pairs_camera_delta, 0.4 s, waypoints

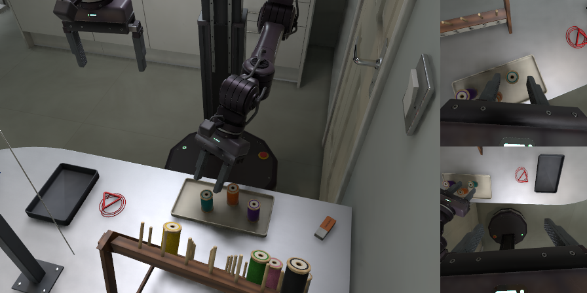R -209 -164 718, 1 70 72, -99 -9 11, 110. L -26 77 836, -31 88 36, -76 -46 46, 48. Camera 1530, -1 -70 -72

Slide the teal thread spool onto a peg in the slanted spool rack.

R: position x=+0 y=+1 z=+0 | L: position x=-6 y=+60 z=+42
